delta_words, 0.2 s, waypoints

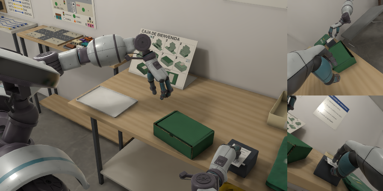R 328 816 842, 49 67 56, 43 -75 51, 19, tips 21 39 154, 30 78 155, 6 78 154. L 64 728 1203, 5 100 5, -69 0 72, 35, tips 21 -31 153, 30 -86 155, 6 -86 154. Base. Camera 898, -1 52 85, 100 1 0

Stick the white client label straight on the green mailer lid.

R left 3 down 3 near 3 tipaway 0 close 8t500505500i500495500m500495500 L right 0 open 1t500500500i500501500m500500500 B500500500
